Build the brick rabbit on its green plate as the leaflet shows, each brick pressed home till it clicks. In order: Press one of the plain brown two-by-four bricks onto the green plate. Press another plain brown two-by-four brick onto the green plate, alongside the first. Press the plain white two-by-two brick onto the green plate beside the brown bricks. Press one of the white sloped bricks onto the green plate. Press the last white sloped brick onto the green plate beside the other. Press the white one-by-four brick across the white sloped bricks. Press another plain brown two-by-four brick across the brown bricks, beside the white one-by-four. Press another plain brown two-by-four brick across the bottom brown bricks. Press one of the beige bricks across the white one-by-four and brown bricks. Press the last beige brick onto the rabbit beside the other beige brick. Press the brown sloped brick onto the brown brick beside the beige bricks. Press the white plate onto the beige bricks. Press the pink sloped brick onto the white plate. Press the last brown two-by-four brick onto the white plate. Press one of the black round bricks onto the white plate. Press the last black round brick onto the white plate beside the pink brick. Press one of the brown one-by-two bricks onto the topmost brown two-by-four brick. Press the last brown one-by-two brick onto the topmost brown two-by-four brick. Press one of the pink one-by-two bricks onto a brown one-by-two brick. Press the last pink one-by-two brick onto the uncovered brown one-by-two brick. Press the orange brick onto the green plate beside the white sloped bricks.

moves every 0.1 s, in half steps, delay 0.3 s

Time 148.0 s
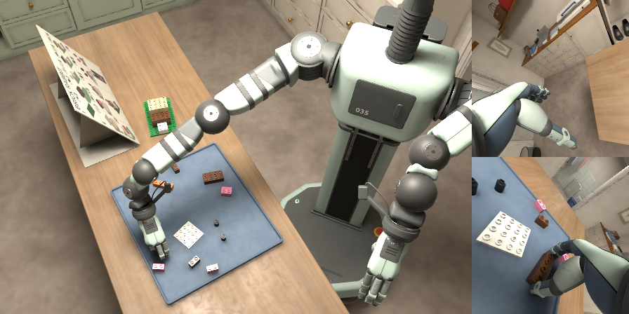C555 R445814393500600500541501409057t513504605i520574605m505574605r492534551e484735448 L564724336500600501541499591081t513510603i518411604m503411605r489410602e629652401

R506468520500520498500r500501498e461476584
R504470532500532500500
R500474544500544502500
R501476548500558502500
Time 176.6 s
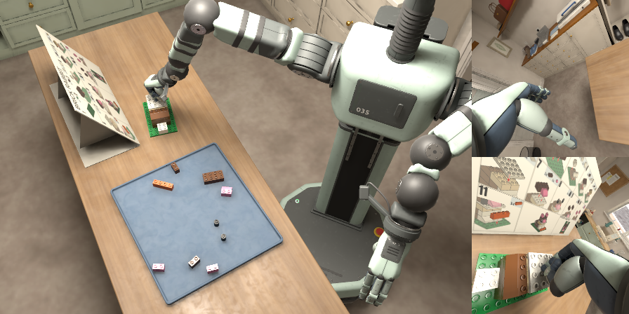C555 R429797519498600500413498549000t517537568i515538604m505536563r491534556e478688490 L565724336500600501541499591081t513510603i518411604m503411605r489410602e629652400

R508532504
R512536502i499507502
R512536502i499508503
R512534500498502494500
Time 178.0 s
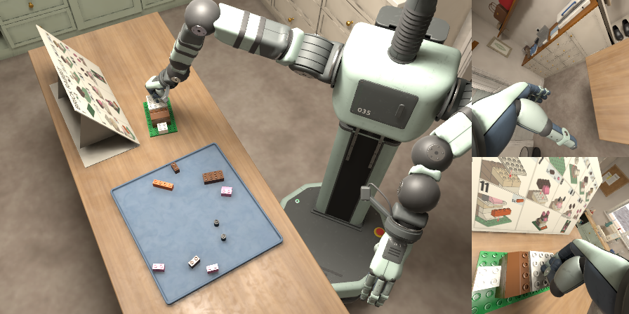C555 R430799519498600500413499549000t517537568i515538604m505536563r491534556e477690491 L565724336500600501541499591081t513510603i518411604m503411605r489410602e628652400

R502482502
R502476502i498505501
R504474500i499501500
R504482500i501494499
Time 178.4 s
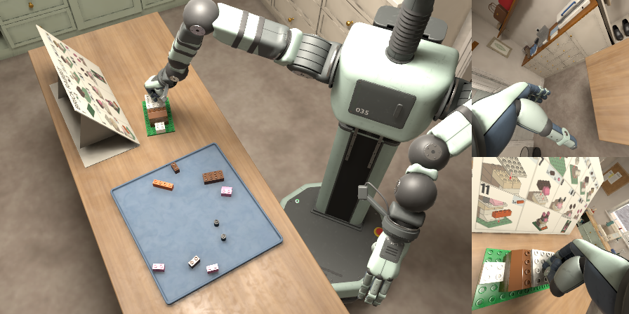C555 R430798519500600500413500549000t517537568i513547606m505536563r491534556e478689489 L564724336501600501541499591081t513510603i518411604m503411605r489410602e628652401

Ri501493498
Ri501494498
R502500502
Ri500498500
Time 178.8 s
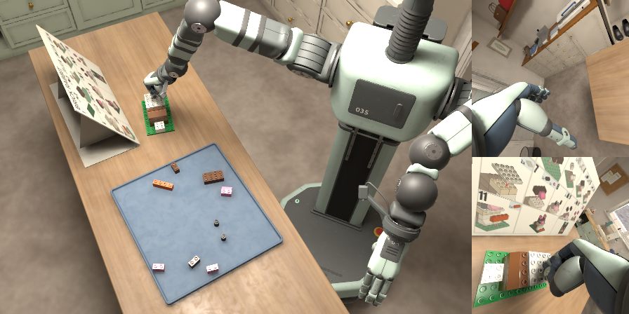C555 R430794519500600500413500549000t517537568i514546606m505536563r491534556e479685488 L565724336500600501541499591081t513510603i518411604m503411605r489410602e629652401

hold
hold
R504498500
hold
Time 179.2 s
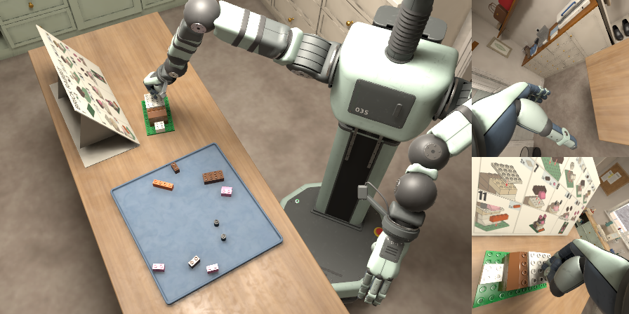C555 R430794519500600500413500549000t517537568i514541605m505536563r491534556e479685488 L564724336501600501541499591081t513510603i518411604m503411605r489410602e629652401

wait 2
Rt500500501i500502501
Rt500499513i499513503m500501508
Rt498486531i500525504m499510527
Rt496462535i503537501m499534540
Rt496457524i505538497m500545534
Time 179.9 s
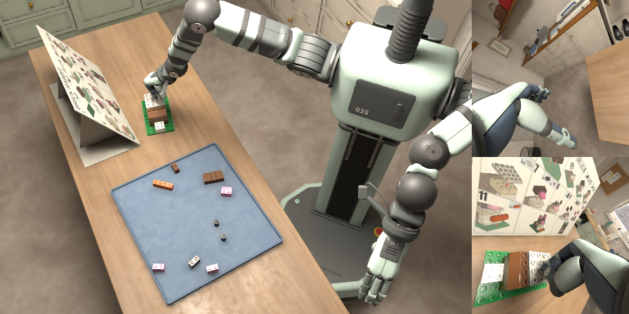C555 R430794519500600500413500549000t517537568i514540605m505536563r491534556e479685488 L564724336500600501541499591081t513510603i518411604m503411605r489410602e629652400

Rt497464507m501543517
Rt499481499i504516496m501527503
hold
hold
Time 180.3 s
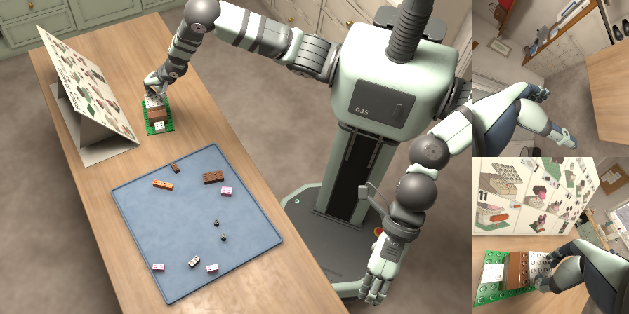C555 R430794519500600500413500549047t514509605i516574608m504562602r491534556e479685488 L564724336500600501541499591081t513510603i518411604m503411605r489410602e629652400

hold
hold
R508488496t500507501i500498500m500496500
R514478486t500511501i500494500m500492500
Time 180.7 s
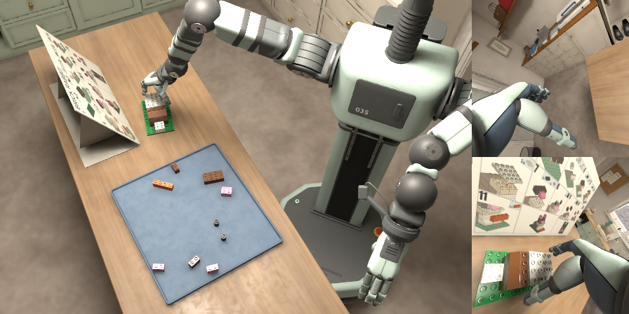C555 R430794519500600500413500549080t513490603i520587605m505589605r491534556e479685488 L564724336500600501541499591081t513510603i518411604m503411605r489410602e629652400

R532480460500496500500t500513501i500491500m500490500
R551488433500490500500t500512500i500492499m500489500
R569498411500486500500t500505500i500492499m501489500e514474468
R577504399500484500500t499504500i500497500m501495500e512480466
R581508395500484500500t500503500i501500500m501500500
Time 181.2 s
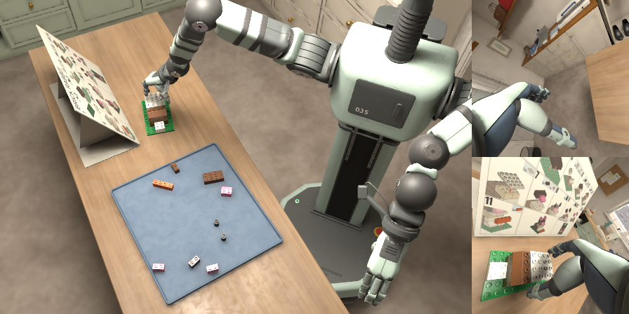C555 R433792515500600500412500548069t513500605i520580606m505582605r491534556e480682485 L564724337501600501541499591081t513510603i518411604m503411605r489410602e629652400

R581510395500484500500t500508500i500499500m500499500r500500499
R581512395500484500500t500501500
R581512395500484500500t500501500i500499500
R579512395500484500500t500497500i500498500m500498500
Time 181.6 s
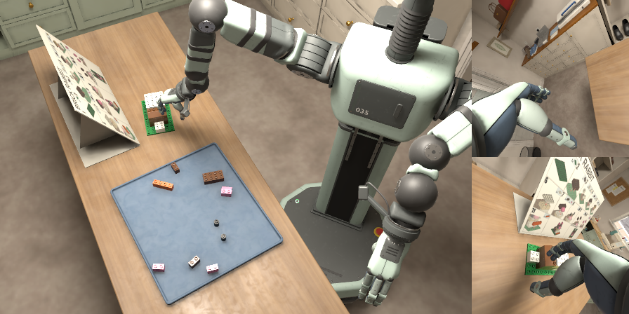C555 R448792495500600500408500539055t513506605i520574605m506574605r491534556e483677477 L564724336500600501541499591081t513510603i518411604m503411605r489410602e629652400

R579512393498484500500
R579512393498484500500
R579514393498484500500
R577520397500486500500
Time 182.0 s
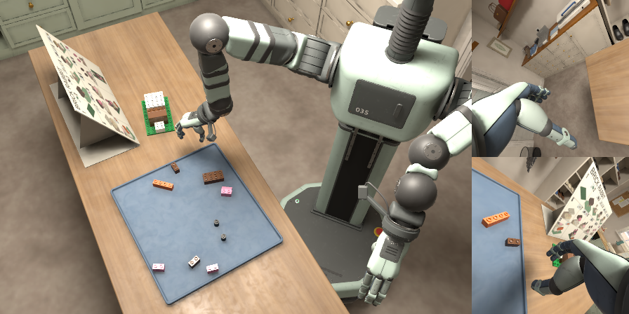C555 R465795473500600501404500527051t513509605i520573605m506572605r491534555e484681460 L564724336501600501541499591081t513510603i518411604m503411605r489410602e629652401

R573522405500486500500
R561524423498488500500
R547526441498492500500
R528526464
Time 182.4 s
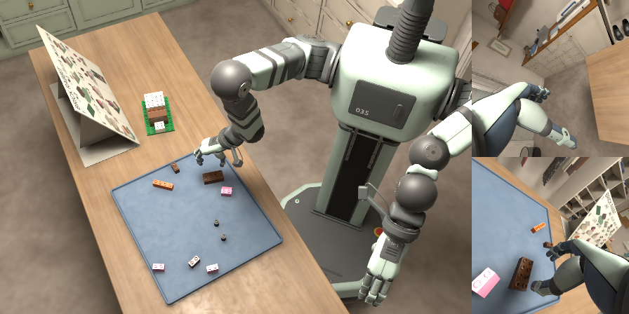C555 R481799451500600501401500516051t513507605i520571605m506571605r491534555e499689431 L564724336500600501541499591081t513510603i518411604m503411605r489410602e629652401

R512524484500498500500
R504514496
hold
hold
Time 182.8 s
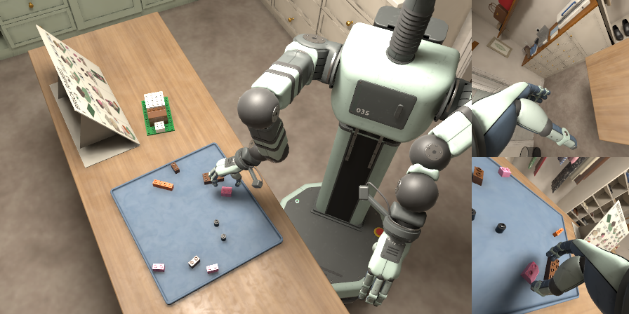C555 R492805438500600500400500510051t513507605i520571605m506571605r491534555e511695420 L565724336500600501541499591081t513510603i518411604m503411605r489410602e629652401

hold
hold
R500500502
R498500502
hold
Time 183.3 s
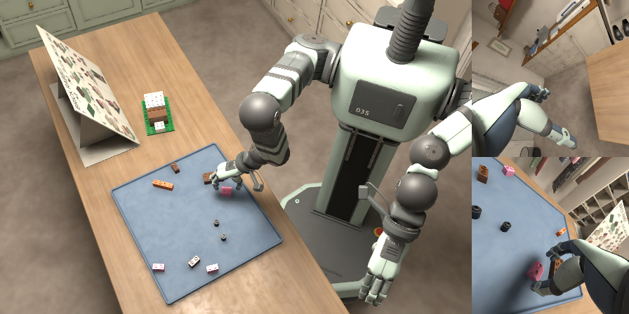C555 R492806437500600500400500509051t513507605i520571605m506571605r491534555e512697419 L565724336500600501541499591081t513510603i518411604m503411605r489410602e629652401

hold
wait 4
R502506502t500503500i500496500m500497500
R500514502t500505500i500495500m500495500
R500524504i500495500
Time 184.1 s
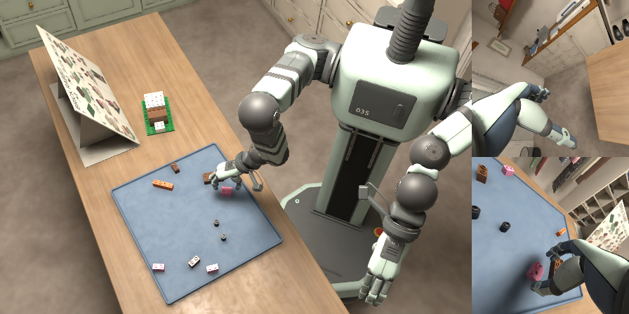C555 R492807437500600500400500509051t513507605i520571605m506571605r491534555e511697419 L565724336500600501541499591081t513510603i518411604m503411605r489410602e629652401

R500530504498498500500t500504500i500495500m500495500
R502528502t500504500i500495500m500495500
R502518502t500504500i500495500m500495500
R502508502t500504500i500495500m500495500
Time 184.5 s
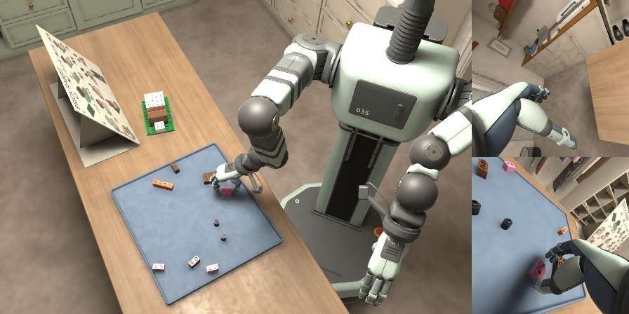C555 R492810437500600500400500509043t513511605i520567605m506567605r491534555e511700418 L565724336500600501541499591081t513510603i518411604m503411605r489410602e629652401

R500500502500500500500t500504500i500495500m500495500
Rt500504500i500495500m500495500
R502498502t500505500i500495500m500495500
Rt500501500i500499500m500499500
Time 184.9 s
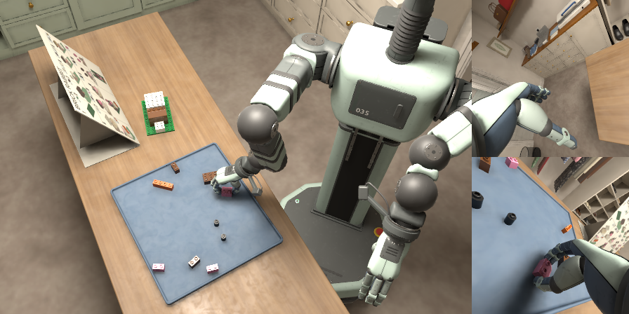C555 R492814437500600499400500508032t513516605i520561605m506561605r491534555e511705417 L564724336500600501541499591081t513510603i518411604m503411605r489410602e629652401

Rt500510498i500496499m500496499
R502496500t501519495i499492498m499492497r500500498
R502484500t502525492i499489496m499489495
R500466504i498489496r500500497
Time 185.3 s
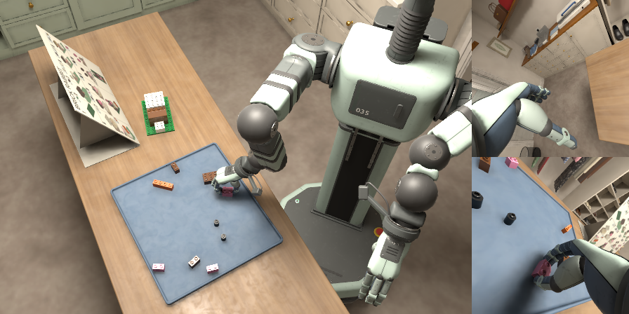C555 R492814437500600500400500508029t513516605i520558606m506558606r491534555e511705418 L564724336500600501541499591081t513510603i518411604m503411605r489410602e629652401

R486446516500498500500t502524492i498487496m500487495
R468434534500494500500r500500498
R443444559500492500500r500500498
R421462579500490498500
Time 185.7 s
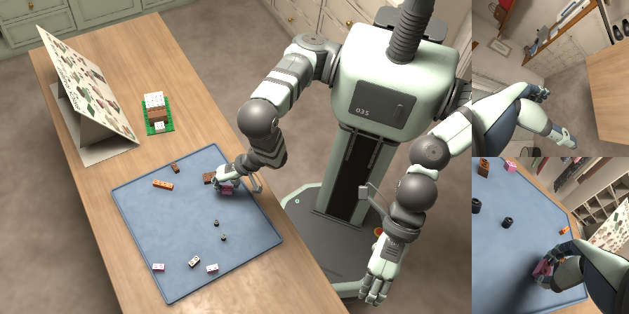C555 R491809438500600500400500508026t513519604i520558605m505558605r491534553e511701418 L564724336500600501541499591081t513510603i518411604m503411605r489410602e629652401

R409478591500490498500r500501498
R409484591500488500500
R413486591500488500500r500501498
R415486593500488500500
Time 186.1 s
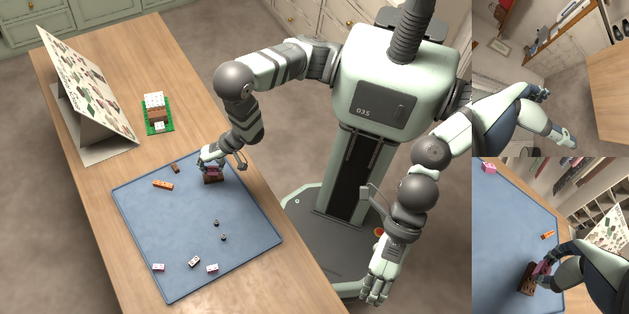C555 R477799450501600500400501502026t513519604i520557605m506558605r491534550e497688434 L565724336500600501541499591081t513510603i518411604m503411605r489410602e629652401

R419484599500488500500
R421482605500486500500r500501498
R429482611500488502500
R435482617500488502500
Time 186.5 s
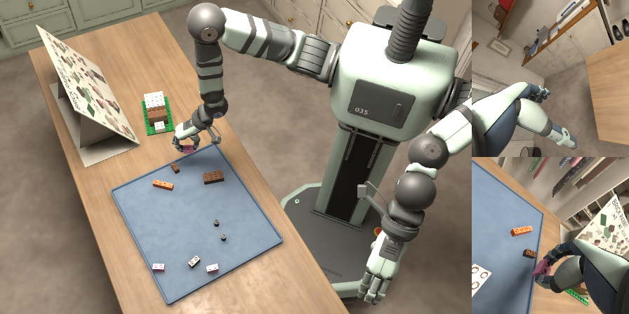C555 R458796469501600499400501495026t513519604i520557605m506558605r491535548e482679471 L564724337501600501541499591081t513510603i518411604m503411605r489410602e629652401

R441482621500488502500
R445482623500488500500e484536530
R449482619500490500500
R451486611500490502500
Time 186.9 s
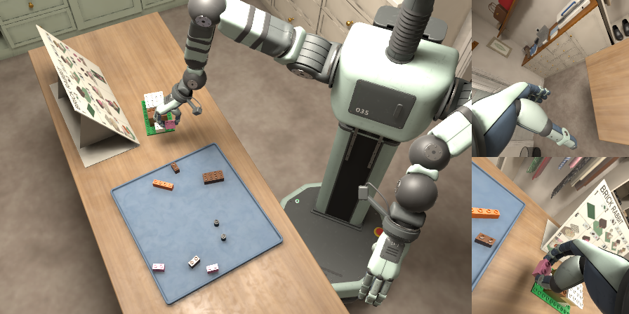C555 R442792492500600499401500486026t513519604i520557605m506558605r491536547e482679486 L564724336500600501541499591081t513510603i518411604m503411605r489410602e629652400

R459498592500492502500
R469510574500494500500
R480520544
R492522520
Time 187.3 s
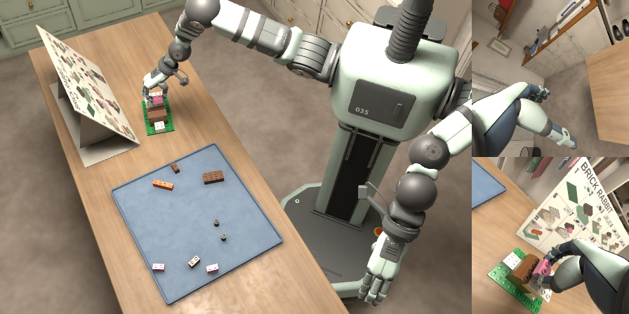C555 R431790516500600500402500478026t513519604i520557605m506558605r491536547e479687494 L564724336500600501541499591081t513510603i518411604m503411605r489410602e629652400

R500514504500500502500
hold
R504500500
hold
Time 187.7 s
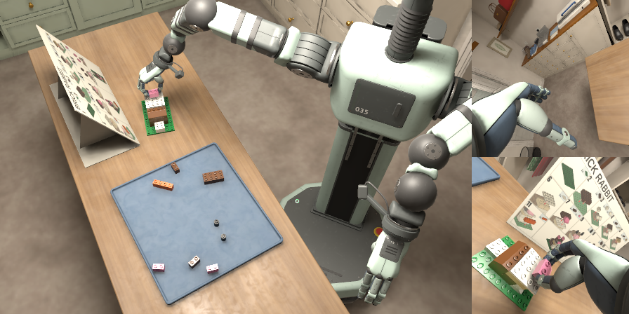C555 R427794524501600499403501476026t513519604i520557605m506558605r491536547e478695501 L564724337501600501541499591081t513510603i518411604m503411605r489410602e629652400

hold
hold
hold
hold
hold
